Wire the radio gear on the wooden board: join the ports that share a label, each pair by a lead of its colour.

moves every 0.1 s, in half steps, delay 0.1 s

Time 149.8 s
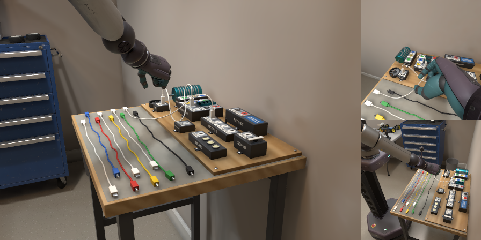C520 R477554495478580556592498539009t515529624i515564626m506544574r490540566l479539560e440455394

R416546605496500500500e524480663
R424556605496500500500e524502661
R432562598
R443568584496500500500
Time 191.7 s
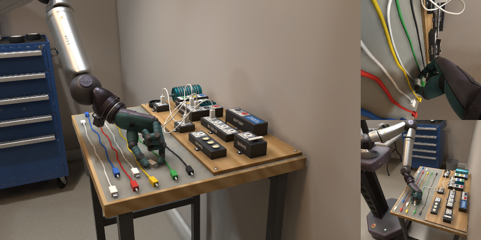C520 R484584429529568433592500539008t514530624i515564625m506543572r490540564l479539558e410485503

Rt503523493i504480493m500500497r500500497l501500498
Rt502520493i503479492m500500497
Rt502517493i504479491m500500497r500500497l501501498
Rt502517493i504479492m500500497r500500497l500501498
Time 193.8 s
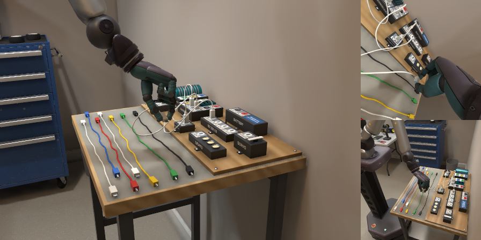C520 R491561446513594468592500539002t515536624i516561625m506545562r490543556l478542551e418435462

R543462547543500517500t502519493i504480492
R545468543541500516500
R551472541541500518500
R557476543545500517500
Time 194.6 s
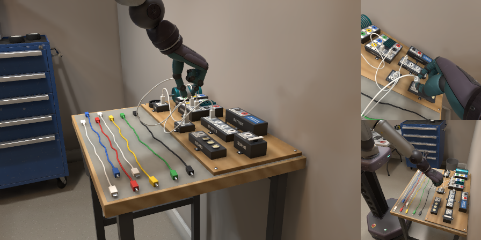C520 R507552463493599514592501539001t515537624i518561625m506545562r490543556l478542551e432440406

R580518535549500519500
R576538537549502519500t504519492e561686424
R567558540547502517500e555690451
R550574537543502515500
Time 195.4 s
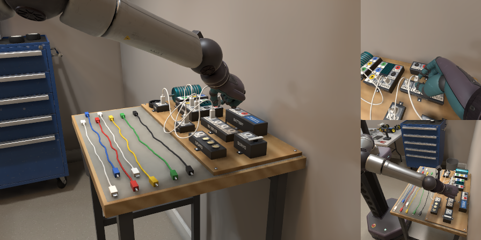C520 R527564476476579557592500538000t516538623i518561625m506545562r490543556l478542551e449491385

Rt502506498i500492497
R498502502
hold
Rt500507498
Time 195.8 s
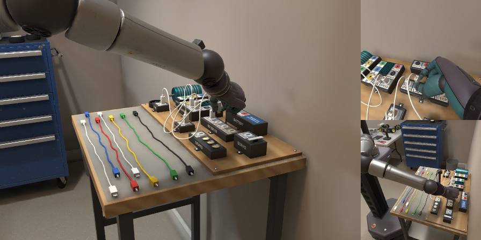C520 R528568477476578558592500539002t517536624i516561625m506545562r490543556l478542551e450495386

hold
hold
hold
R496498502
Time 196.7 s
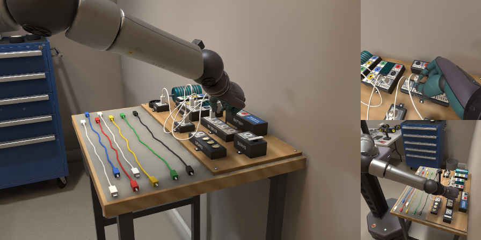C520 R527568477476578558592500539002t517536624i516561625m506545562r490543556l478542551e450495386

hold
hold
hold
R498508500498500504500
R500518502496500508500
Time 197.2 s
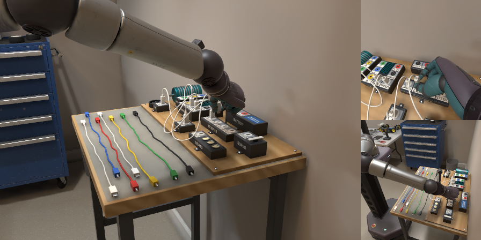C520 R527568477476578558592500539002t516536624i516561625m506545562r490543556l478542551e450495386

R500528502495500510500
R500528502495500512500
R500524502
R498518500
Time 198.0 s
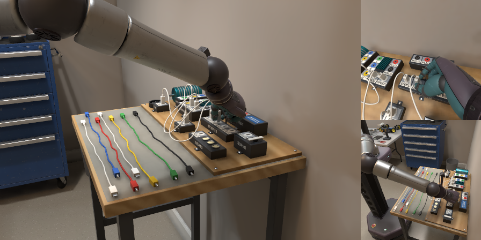C520 R527575478470577556592508538002t516536624i516561625m506545562r490543556l478542551e452497390

hold
hold
R496502500502504498500
R496502498502508496500t499509497
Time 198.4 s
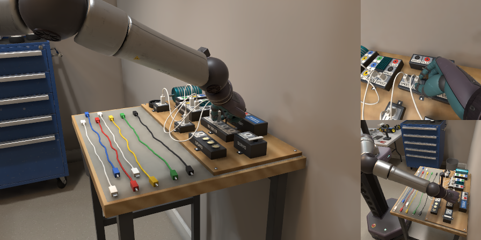C520 R527575478470577556592508538002t516536624i516561625m506545562r490543556l478542551e452497390

R496504498502498496500
R498504500502488496500
R498506500502488494500
R496508500504494492500t500510497i501490497
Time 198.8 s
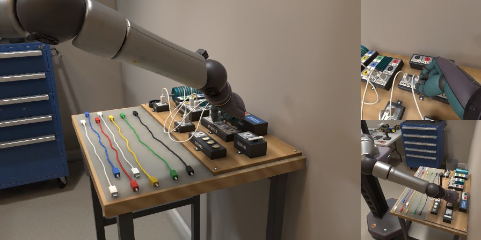C520 R527575477471577556592505540002t515536624i516561624m506545562r490543556l478542551e451498389

R496510500504492492500t501513496i502488496
R496512500504486492500t501515494i502485495
R494512502504494494500t501517493i503483494
R492514502502506496500t500519492i503481493
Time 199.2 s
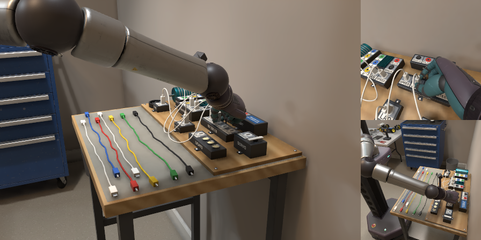C520 R527576477472577557589500545001t516537624i516560624m506545562r490543556l478542551e451502388

R492514502500506498500t500521491i504479491
R494514502498498500500
R496514504498492500500t499520492
R494514504
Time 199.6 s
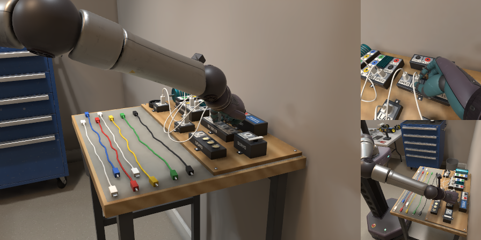C520 R527576477474577558590499543000t518538623i517560625m506545562r490543556l478542551e450503387

hold
hold
hold
R492514506496496498500t497523490i502476489
R492514506492496495500
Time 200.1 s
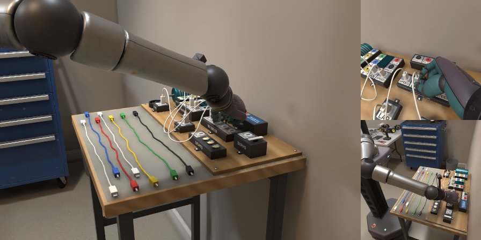C520 R528576477473577557589499545000t518537623i518560624m506545562r490543556l478542551e451504388

R490516507494504494500
R488518505496514494500
R490518505498510496500t500524489i499476489
R492520506500500496500
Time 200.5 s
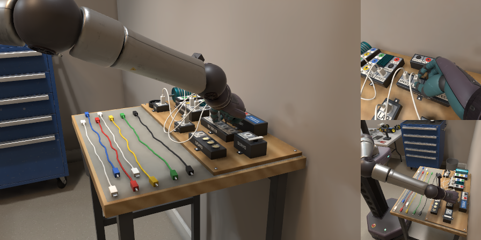C520 R527576477476579556590498543000t518538623i522560625m506545562r490543556l478542551e451502388

hold
hold
hold
hold
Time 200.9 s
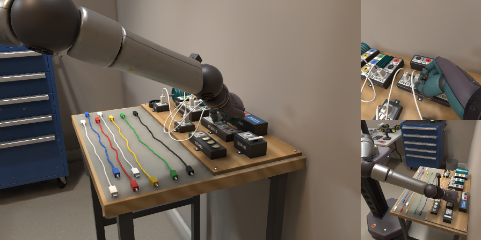C520 R527576477478579556590495543000t518538623i516560624m506545562r490543556l478542551e450502387

R496510502493504514500t500523490i504477490
R500502502489510523500t500517494i503483494e514460531
R500498504489510523500t499506498i500494498
R498496504495506512500t499500500i497499500
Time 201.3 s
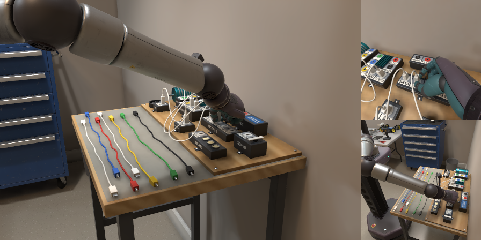C520 R528576477475579555591501541000t519538623i519561625m506545562r490543556l478542551e451500389

R498492500504502500500
R496484500509500491500
R496476502509500489500i499499499
R498470504t501503499
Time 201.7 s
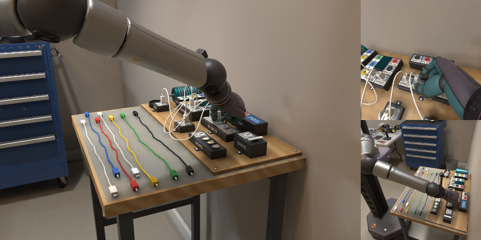C520 R527575478473578556592504539003t517535624i516562625m506545562r490543556l478542551e451498389

Ri500498499
R498486502t501504499i500497499
Rt498499500i500501500m500498512r500497510l501497509
Rt498503499i501497499m500498511r500498509l501497508
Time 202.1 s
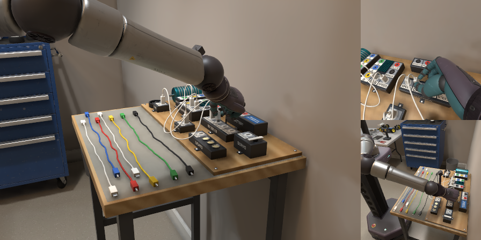C520 R528572478476578558592500539000t518538623i516560624m506545562r490543556l478542551e450497387

Rt499510497i502489497m500500505r500499504l501499504
Rt501518493i503482493m500500497r500500497l500501498
Rt499494502i499506502m500500503r500500502l500500502
Rt500501500i499500500m500500503r500500502l500500502
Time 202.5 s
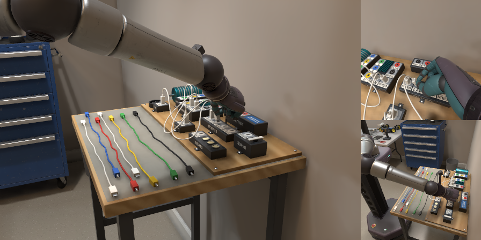C520 R528571478476578558592500539000t516544621i517554622m506543569r490540562l479540556e450497387

Rt499496503i499504503m500500504r500500504l500500503
Rt499499502
Rt499500502i500500502
Rt500504500i501496500
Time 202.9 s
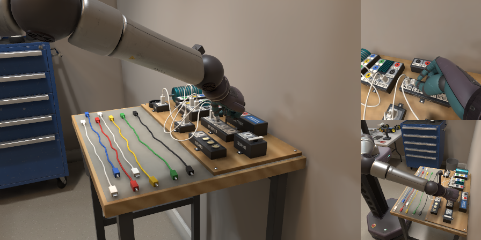C520 R528571478476578558592500539000t515540624i516559625m506543574r490540566l478539560e450497387

Rt500504500i500494500
Ri500494500
Rt500503499i500495499
Rt501514495i502486494m500500498r500500498l501500498
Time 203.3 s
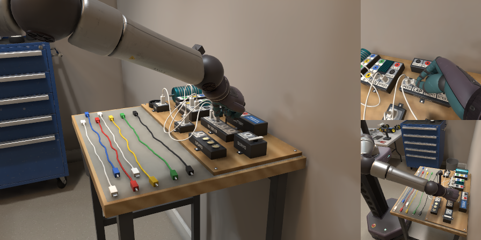C520 R528571478476578558592500539000t515542625i516555626m506543574r490540566l478539560e450497387

Rt501513495i502488495m500500497r500500497l501500497
Rt500502499i500500501m500500497r500500497
Rm500500497r500501498l500500498
Rt500502499m500501500r500501500l500500501
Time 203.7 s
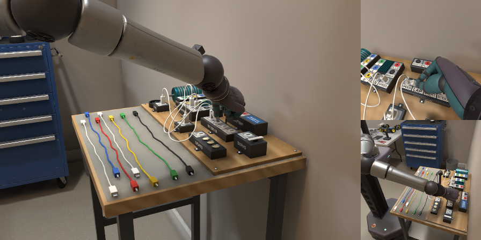C520 R528572478476578558592500539000t514540625i517550625m506543571r490540563l479539557e450497387

Rt501506498i501496499m500500501r500500501l500500501
Rt501507498i501495498m500501500r500500499l500500499
Rm500500498
Rr500501498
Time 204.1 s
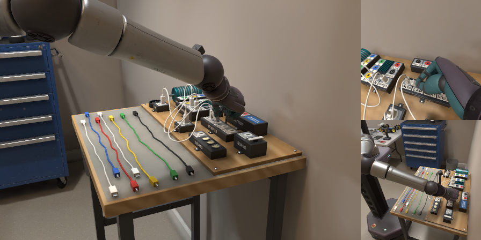C520 R528572478476578558592500539000t514541625i517551626m506544571r490541563l479539557e450497387

Rm500500498l500501499
Rt501505498r500500499
Ri501496498
R496496502490494493500t500501499i500499500m500500501r500500501l501500500
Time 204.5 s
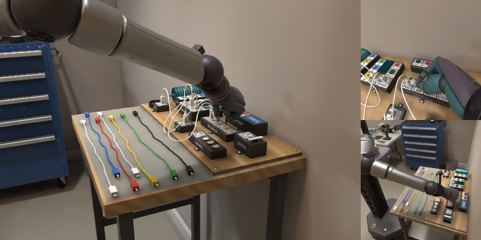C520 R528572478476578558592500539000t514541624i517552626m506544569r490541561l478540555e450497387

R496494506477488485500t500493500i499507501m500499504r500500502l500500502
R495490510467484478500t500487500i498512500m500500505r500499505
R493490510462482476500m500500504r500499503
R493490510460482476500r500500502l500500502
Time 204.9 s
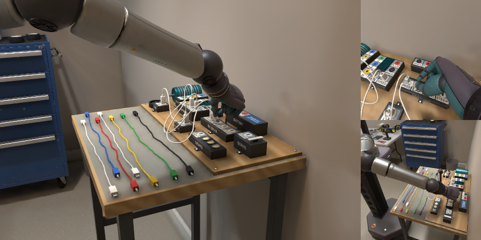C520 R527571479478584549590498543000t514535624i516558626m506543572r490541564l478540557e451492390

R493490508460480476500
R493490510458480476500
R493492510460480476500l500499501
R489496513471486482500l501499501
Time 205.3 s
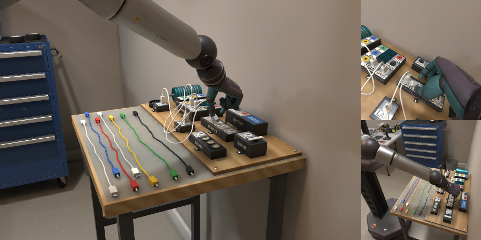C520 R527571479486595527585497553011t515529624i515565626m506544574r490541566l478540559e453479399

R489504513
R489508513
R491508511t501501500
R493504508
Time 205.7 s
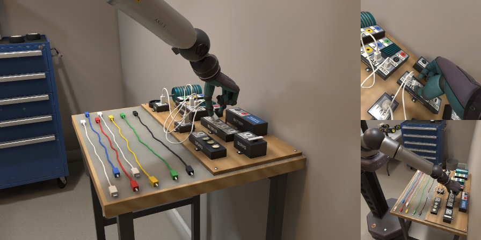C520 R526571481492599514581498558011t515528624i515565626m506544574r490541566l479539560e453472408

hold
R496500500
Rt500503500i501495500
hold
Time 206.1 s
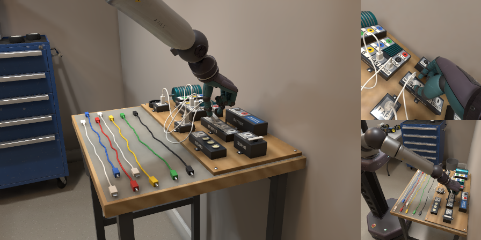C520 R525572482492599514581498558010t515529624i515565626m506544574r490541566l479539560e453472409

Rt499503500i500495500
Rt500503500i500495500
Rt500503500i500495500
Rt500504500i501494500
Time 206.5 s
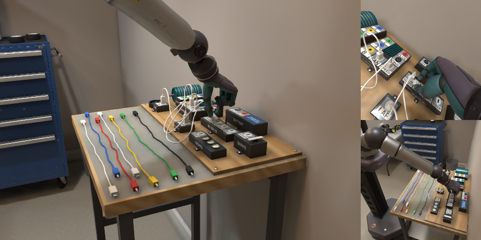C520 R525572482492599514581498558003t515533624i516558626m506544574r490541566l479539560e453472409

Ri501494499
Rt500504500
Rt500504500
Rt500504500i500499500
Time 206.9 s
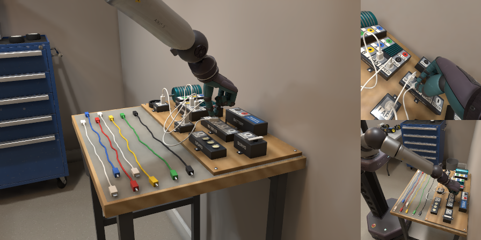C520 R525572482492599514581498558000t515537624i517551625m506544574r490541566l479539560e453472409

Rt500504500
Rt500505500
Rt500507498i501492498l500500499
Rt501511496i502488496m500500497r500500497l500500497
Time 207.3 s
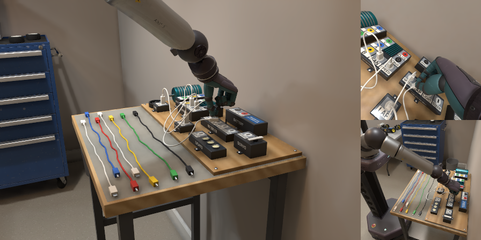C520 R525572482492599514581498558000t515540625i517552626m506544574r490541566l479539560e453472409

Rt500505498i501494498
Rt500504499i500498499m500500497r500500497l500500497
Rt500504499i500499500m500500498l500500499
Rt500503499i500501500m500500501r499500501l500500501
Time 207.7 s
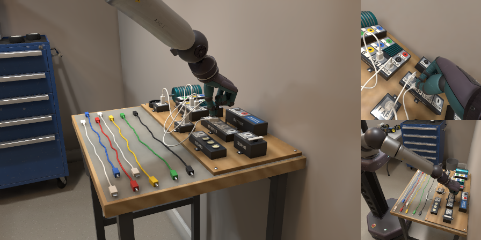C520 R525572482492599514581498558000t514539625i517550625m506544570r491540562l479539556e453472409

Rr499500502l500500502
Rt500505499i500499500m500500502r500500502
Rt500504499i500501500
Rt501505499i501499500m500500501r500500501
Rt501506498i501495498m500500499r500500499l500500499
R498500500502512502500m500500497r500501498l500500498
